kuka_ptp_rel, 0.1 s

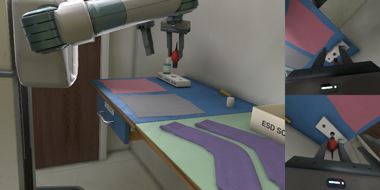R joints 106 -12 -92 73 -81 73 -147, 568 271 961, 15 28 -95, -80 60 5, 43. L joints 127 74 -109 135 -80 82 -144, 455 326 961, 24 -11 -97, 40 91 0, 52. Torso joints 569. Base. Camera 234 -1080 1139, 13 95 -27, 99 -12 6

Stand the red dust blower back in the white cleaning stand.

R: PTP_REL {A1 -0.84, A2 0.06, A3 -0.70, A4 0.56, A5 -0.79, A6 -0.80, A7 0.46}
R: GRIP(41.1)
